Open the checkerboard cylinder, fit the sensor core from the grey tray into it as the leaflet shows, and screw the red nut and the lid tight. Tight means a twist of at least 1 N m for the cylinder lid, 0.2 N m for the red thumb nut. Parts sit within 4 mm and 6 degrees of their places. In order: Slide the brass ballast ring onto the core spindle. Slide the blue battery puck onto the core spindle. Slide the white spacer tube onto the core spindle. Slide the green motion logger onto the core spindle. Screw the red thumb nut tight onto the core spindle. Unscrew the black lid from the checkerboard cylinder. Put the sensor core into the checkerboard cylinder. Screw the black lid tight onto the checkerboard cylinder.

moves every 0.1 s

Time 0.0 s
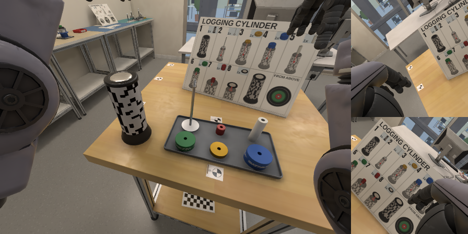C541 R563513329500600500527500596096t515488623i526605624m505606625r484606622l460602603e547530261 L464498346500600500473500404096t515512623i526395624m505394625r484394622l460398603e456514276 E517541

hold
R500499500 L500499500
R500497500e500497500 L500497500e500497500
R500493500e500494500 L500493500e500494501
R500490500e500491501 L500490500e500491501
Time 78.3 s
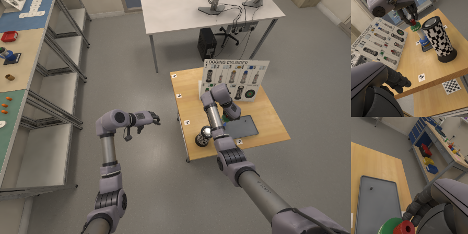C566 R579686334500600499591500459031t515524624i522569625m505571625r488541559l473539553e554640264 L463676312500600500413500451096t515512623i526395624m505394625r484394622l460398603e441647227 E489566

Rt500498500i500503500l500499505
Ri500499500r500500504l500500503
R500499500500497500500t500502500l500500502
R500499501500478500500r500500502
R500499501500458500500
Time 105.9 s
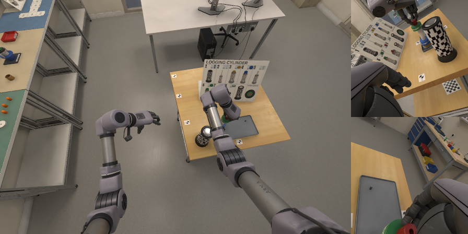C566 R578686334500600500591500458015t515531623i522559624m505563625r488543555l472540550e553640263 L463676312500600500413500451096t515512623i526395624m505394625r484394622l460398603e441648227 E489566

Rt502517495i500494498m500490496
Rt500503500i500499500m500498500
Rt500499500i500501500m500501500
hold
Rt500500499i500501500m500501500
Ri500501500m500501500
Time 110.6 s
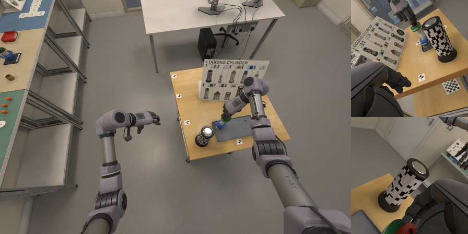C566 R578686333500600500409500459015t515533624i522561624m505565625r489540563l473537557e586631269 L463676312500600500413500451096t515512623i526395624m505394625r484394622l460398603e441647227 E489566

R501503499500547499500t502524491i499490497m500484494r500500497l500500498
R500503498500552500500t502526489i499489496m500482492l500500498
R499502499501553501500t503527488i499488496r500500497l500500498
R499503499501554501500t503527489l500501498
R500503499501554500500t502525490i499490497m500484493r500501497l500501498
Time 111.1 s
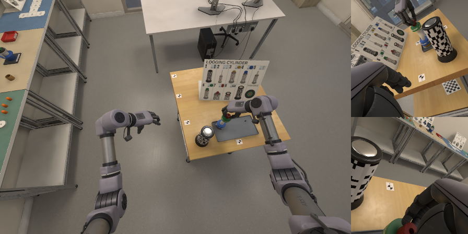C566 R578687333500600499413501549015t515532624i522561624m505564625r489540559l473538554e601639244 L463676312500600500413500451096t515512623i526395624m505394625r484394622l460398603e441647227 E489566

R500503499500554500500
R499503499500553500500t502523491r500501498l500501498
R500503499501554499500i499491497m500485494r500501499
R500503499501553499500t502522492r500501499
R500503500500553499500r500501499l500501499
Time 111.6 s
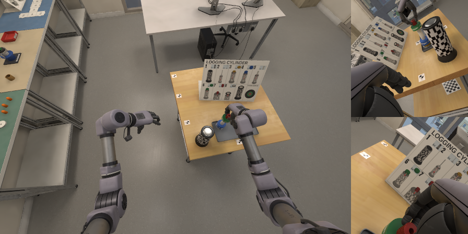C566 R578686333499600500496500600015t515532624i522561624m505564625r488542557l472539551e587649229 L463676312500600500413500451096t515512623i526395624m505394625r484394622l460398603e441647227 E489566

R500503500499554499500r500501499
R499503499499554498500
R499503499499554498500
R499503499499555499500
R500503499499554499500t502523491
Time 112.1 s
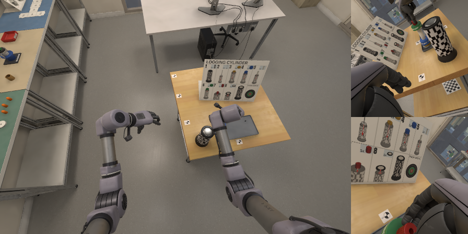C566 R578686334498600501583501555015t515532624i522561624m505564625r488543556l472540551e561652239 L463676312500600500413500451096t515512623i526395624m505394625r484394622l460398603e441648227 E489566

R500503499498552499500
R500503499498554499500
R500503499498555499500t502525491i499490497m500484494
R500502498498545499500
R500502497499523499500
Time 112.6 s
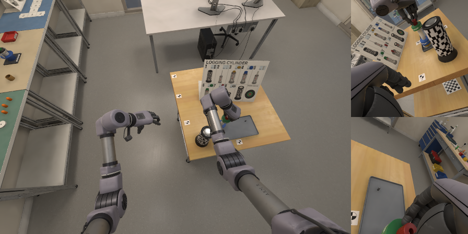C566 R579687334500600501593500463015t515532624i522560624m505564625r488543556l472540551e554641261 L463676313500600500413500451096t515512623i526395624m505394625r484394622l460398603e441648227 E489566

R499502497499507500500
Rt501522492i500493498m500486494
Rt501521493i500494498m500487495
Rt501513496i500496499m500492497
Rt500502500i500499500m500498500
Rt500499500i500501500m500501500
hold
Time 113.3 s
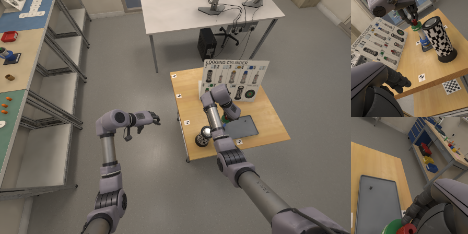C566 R578687334500600500591500458018t515529625i522561625m505564626r488543556l472540551e554640263 L463676312500600500413500451096t515512623i526395624m505394625r484394622l460398603e441648227 E489566

Ri500501500m500501500
Rt500500499i500501500m500501500
Rt500497500i500504500m500504500
Rt500492500i501509500m500507500r500498504l500499503
Rt500492500i501511500m500505499r500497506l500499504
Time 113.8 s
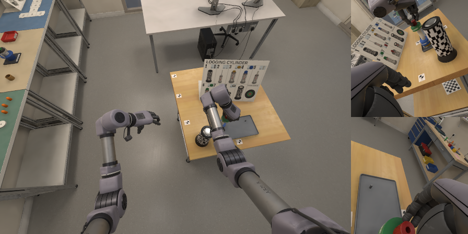C566 R578687333500600500591500458030t515524624i522568625m505570626r488541558l472539552e554640263 L463676312500600500413500451096t515512623i526395624m505394625r484394622l460398603e441647227 E489566

Ri501506501r500498508l500499505
Rt500499500l500499505
Rt500501500i500499500r500500504l500499504
R500500501500492500500l500499503
R500499501500471500500
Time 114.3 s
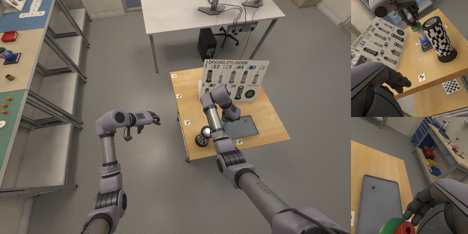C566 R578687334500600500595500468035t515522624i523572625m505571625r489540565l473538559e553641262 L463676312500600500413500451096t515512623i526395624m505394625r484394622l460398603e441648227 E489566

R500499501500454500500t500501500r500500501
R500500499501448500500
R500499500501447500500
R500499499501447500500
R500500500501446500500
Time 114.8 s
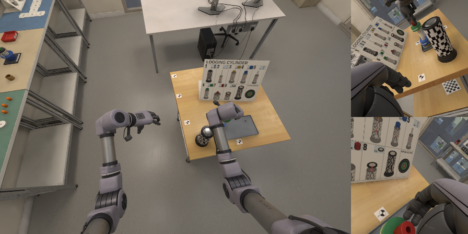C566 R578687334500600499585501553034t515522624i523572625m505571625r489540566l473538559e560651240 L463676312500600500413500451096t515512623i526395624m505394625r484394622l460398603e441647227 E489566

R500500500501447500500
R500499500501447501500
R500499499501446501500
R501499499501446501500
R501499500500447501500
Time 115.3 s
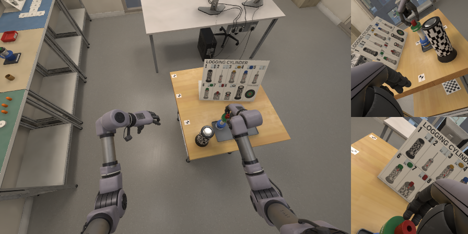C566 R578687333501600500489500599034t515522624i523572625m505571625r489540566l473538559e584650229 L463676312500600500413500451096t515512623i526395624m505394625r484394622l460398603e441647227 E489566

R500499500500447501500
R500499500500447502500
R501499500500446502500
R502498501500447501500
R501498501499446501500
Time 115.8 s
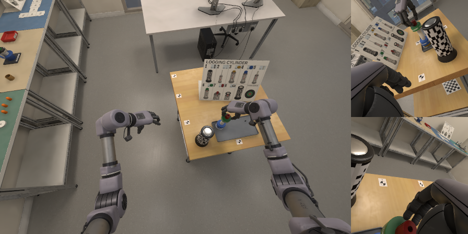C566 R579687333502600500410501544034t515522624i523572625m505571625r489540566l473538559e601639242 L463676312500600500413500451096t515512623i526395624m505394625r484394622l460398603e441647227 E489566

R500499500499447501500
R499499500499447501500
R500499500499446501500
R499498501499454501500
R499498500499475500500
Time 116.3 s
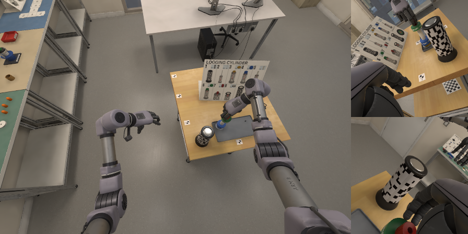C566 R579687333499600501408500460034t515522624i523572625m505571625r489540566l473538559e587631268 L463676312500600500413500451096t515512623i526395624m505394625r484394622l460398603e441648227 E489566

R499499499
hold
R500499500499500500500
hold
hold
Rt500502500i500498500m500498500
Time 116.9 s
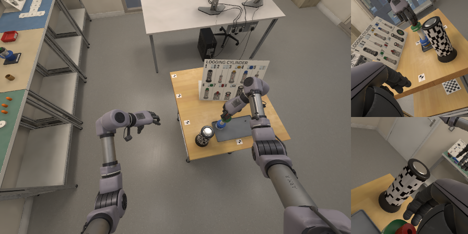C566 R578686333500600500411500455034t515522624i523572625m505571625r489540566l473538559e585630270 L463676312500600500413500451096t515512623i526395624m505394625r484394622l460398603e441647227 E489566

Rt500506500i499495500m500495500
Rt500509500i499491500m500491500
Rt500501500i500499500m500499500
Rt501511497i500495499m500495498r500500498l500500499
Rt503523492i499490497m500491496r500500497l500500497
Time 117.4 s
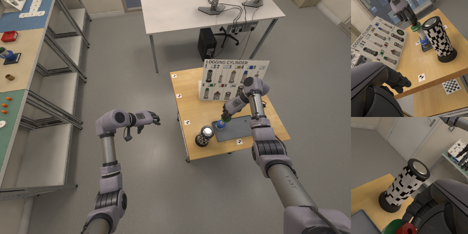C566 R578686333500600500411500455019t515530623i522565625m505565624r489540565l473538559e585630270 L463676312500600500413500451096t515512623i526395624m505394625r484394622l460398603e441647227 E489566

Rt504535485i499482494m500483493
Rt504531486r500500497
R500501500500508500500t503525490i499487496m500486495r500500497l500500498
R500502500500528499500t502521493i499490497m500488496l500500498
R501503499500544499500t502522491i499489496m500487495r500500497l500500498
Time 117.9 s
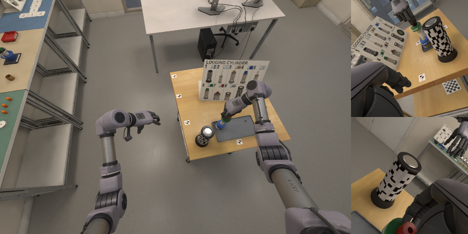C566 R579687334501600500404501472016t515532623i522563625m505564624r489540561l473538555e589633265 L463676312500600500413500451096t515512623i526395624m505394625r484394622l460398603e441648227 E489566

R500503498500550500500t503526489i499488496m500486494l500501498
R499503499501551501500t504530487i499486495m500484493r500501497l500501498
R499503499501552501500t504531486i499485495l500501498
R500503499500550500500r500501498l500501498
R499503499500551500500r500501499
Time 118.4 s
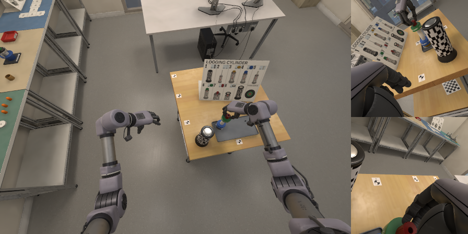C566 R578687333500600499428501570016t514532623i522562624m505564624r488541557l472539552e601640240 L463676312500600500413500451096t515512623i526395624m505394625r484394622l460398603e441647227 E489566

R499503499501552500500
R500503499501551499500
R500503500500552499500i499486495r500501499l500501499
R500503500500551499500
R499503499500552499500
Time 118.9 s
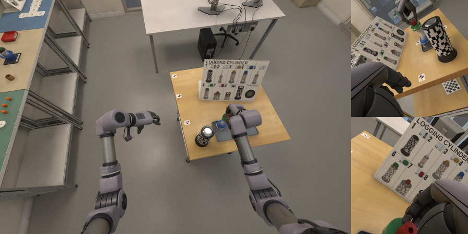C566 R578687334499600500516501599016t513533623i522562624m505565624r488543556l472540550e583650229 L463676312500600500413500451096t515512623i526395624m505394625r484394622l460398603e441647227 E489566

R499503499500552499500
R498502499500544498500t508531486
R498502499499524498500
R499502500499508499500
hold
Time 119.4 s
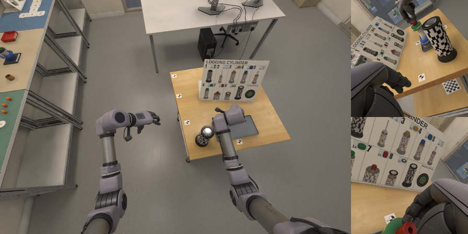C566 R578687334500600500562500578016t514532623i522562624m505564624r488543556l472540550e566653233 L463676312500600500413500451096t515512623i526395624m505394625r484394622l460398603e441647227 E489566

hold
Rt505525490i499489496m500487495
Rt502510497i500496499m500495498
Rt500499500i500501500m500501500
hold
Ri500501500
Rt500500499m500501500
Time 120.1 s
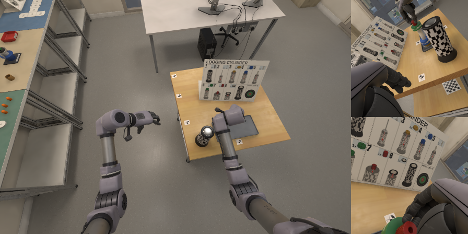C566 R578687334500600500562500578020t514530624i522564625m505566625r488543556l472540550e566653234 L463676312500600500413500451096t515512623i526395624m505394625r484394622l460398603e441647227 E489566

Rt500498500i500502500m500502500
Rt500492500i501507500m500507500r500499502l500499502
Rt501488501i501513500m500511500r500499505l500499504
Rt501487501i501513501m500512501r500499506l500499505
Rr500499506l500499505
Ri500503500m500503500r500499505l500499504
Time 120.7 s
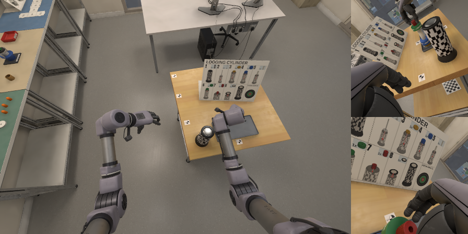C566 R578687334500600500562500578048t515516624i523579626m505579625r489541562l473539556e566653234 L463676312500600500413500451096t515512623i526395624m505394625r484394622l460398603e441647227 E489566

Rr500499504l500499504
hold
R500499500500497500500
R500493500500480500500
R500485501500461500500
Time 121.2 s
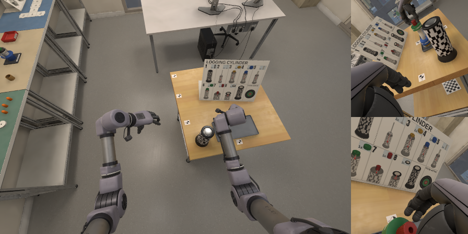C566 R578686334500600500552500586050t515514624i523579625m505580625r489540566l473538559e569653232 L463676312500600500413500451096t515512623i526395624m505394625r484394622l460398603e441647227 E489566

R501481500501451500500
R500482500501449501500
R499484499500450501500
R500484499500452501500
R501488499500467501500
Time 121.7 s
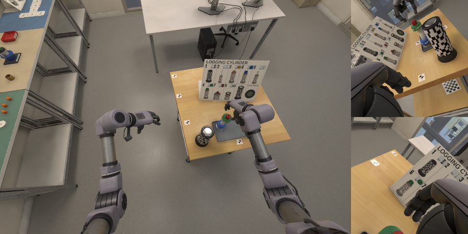C566 R578677333501600500463500593050t515514624i523579625m505580625r489540566l473538559e598644232 L463676312500600500413500451096t515512623i526395624m505394625r484394622l460398603e441647227 E489566

hold
hold
R499500500500500501500
hold
Rt500497500i500503501m500496499
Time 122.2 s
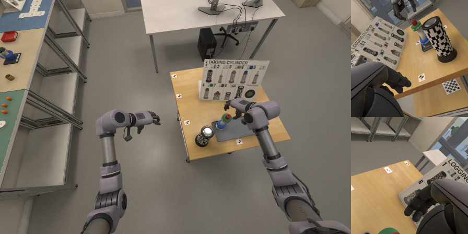C566 R578676333500600500453500588050t515514624i523579625m505580625r489540566l473538559e602642233 L463676312500600500413500451096t515512623i526395624m505394625r484394622l460398603e441647227 E489566

Rt500490501i501511502m500481490
Rt500481500i502519501m500467470
Rt500478499i502520499m500470461
Rt500483498i501514498m500484463
Rm500497479
